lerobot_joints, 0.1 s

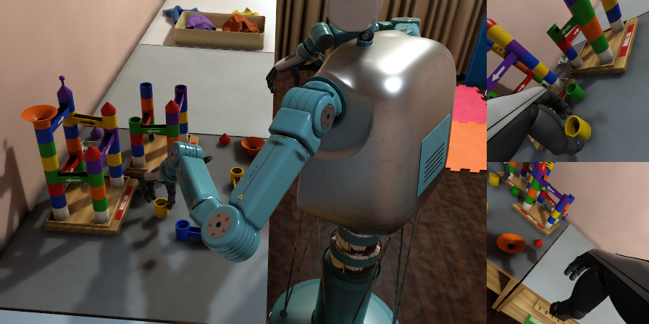R joints 69 73 -69 127 62 -55 28, 460 -251 899, 0 0 -100, 87 50 0, 57, tips 15 11 124, 21 82 126, 4 83 126. L joints 0 56 -7 125 29 -66 41, 432 356 793, 0 1 -100, -100 -9 0, 46, tips 15 -17 124, 21 -77 125, 4 -79 125. Torso joints 256. Base. Camera -381 1066 1663, 50 -66 -57, -78 -63 4
{"right_j1.pos": 69.3, "right_j2.pos": 72.6, "right_j3.pos": -68.6, "right_j4.pos": 127.0, "right_j5.pos": 61.6, "right_j6.pos": -55.3, "right_j7.pos": 28.4, "right_grip.pos": 59, "right_thumb_x.pos": 14.9, "right_thumb_y.pos": 10.6, "right_thumb_z.pos": 124.3, "right_index_x.pos": 21.3, "right_index_y.pos": 82.5, "right_index_z.pos": 125.5, "right_middle_x.pos": 3.9, "right_middle_y.pos": 82.7, "right_middle_z.pos": 125.7, "left_j1.pos": -0.5, "left_j2.pos": 55.8, "left_j3.pos": -6.5, "left_j4.pos": 124.7, "left_j5.pos": 29.0, "left_j6.pos": -66.3, "left_j7.pos": 40.6, "left_grip.pos": 48, "left_thumb_x.pos": 15.1, "left_thumb_y.pos": -16.8, "left_thumb_z.pos": 124.1, "left_index_x.pos": 21.4, "left_index_y.pos": -77.4, "left_index_z.pos": 125.5, "left_middle_x.pos": 4.1, "left_middle_y.pos": -79.1, "left_middle_z.pos": 124.7, "t1.pos": 256.0, "forward.pos": 0.0, "left.pos": 0.0, "turn_left.pos": 0.0}

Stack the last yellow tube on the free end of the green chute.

{"right_j1.pos": 69.3, "right_j2.pos": 72.6, "right_j3.pos": -68.6, "right_j4.pos": 127.0, "right_j5.pos": 61.6, "right_j6.pos": -55.3, "right_j7.pos": 28.4, "right_grip.pos": 60, "right_thumb_x.pos": 14.9, "right_thumb_y.pos": 9.9, "right_thumb_z.pos": 124.3, "right_index_x.pos": 21.3, "right_index_y.pos": 82.1, "right_index_z.pos": 125.6, "right_middle_x.pos": 4.2, "right_middle_y.pos": 82.9, "right_middle_z.pos": 125.7, "left_j1.pos": -0.9, "left_j2.pos": 54.4, "left_j3.pos": -7.7, "left_j4.pos": 122.9, "left_j5.pos": 27.2, "left_j6.pos": -64.3, "left_j7.pos": 40.0, "left_grip.pos": 40, "left_thumb_x.pos": 15.1, "left_thumb_y.pos": -19.7, "left_thumb_z.pos": 124.2, "left_index_x.pos": 21.4, "left_index_y.pos": -72.3, "left_index_z.pos": 125.5, "left_middle_x.pos": 4.2, "left_middle_y.pos": -75.0, "left_middle_z.pos": 124.8, "t1.pos": 256.0, "forward.pos": 0.0, "left.pos": -0.1, "turn_left.pos": 0.0}
